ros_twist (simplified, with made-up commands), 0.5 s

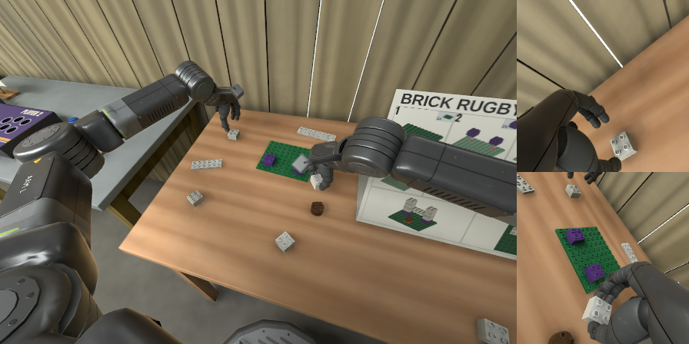R 498 92 71, -1 -1 -100, 78 62 -1, 27, tips 15 26 124, 24 67 125, 7 68 125, -10 43 56, -22 42 51. L 621 429 62, 0 0 -100, -99 -16 0, 49, tips 15 -15 124, 24 -78 125, 6 -79 125, -10 -40 66, -21 -39 60. Base. Camera 148 42 502, 55 35 -76, 46 -88 -7

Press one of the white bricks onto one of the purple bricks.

right_twist: {linear: {x: 0.084, y: 0.096, z: -0.001}, angular: {x: 0.01, y: -0.01, z: -0.75}}
right_gripper: {position: 0.011}
right_thumb: {thumb_x: 0.000, thumb_y: -0.007, thumb_z: 0.001}
right_index: {index_x: 0.000, index_y: 0.004, index_z: 0.000}
right_middle: {middle_x: 0.001, middle_y: 0.004, middle_z: 0.002}
right_ring: {ring_x: 0.000, ring_y: 0.000, ring_z: 0.000}
right_little: {little_x: 0.000, little_y: 0.000, little_z: 0.000}
left_twist: {linear: {x: 0.000, y: 0.000, z: 0.000}, angular: {x: 0.00, y: 0.00, z: 0.00}}
left_gripper: {position: 0.049}
left_thumb: {thumb_x: 0.000, thumb_y: 0.000, thumb_z: 0.000}
left_index: {index_x: 0.000, index_y: 0.000, index_z: 0.000}
left_middle: {middle_x: 0.000, middle_y: 0.000, middle_z: 0.000}
left_ring: {ring_x: 0.000, ring_y: 0.000, ring_z: 0.000}
left_little: {little_x: 0.000, little_y: 0.000, little_z: 0.000}
cmd_vel: {linear: {x: 0.000, y: 0.000}, angular: {z: 0.000}}
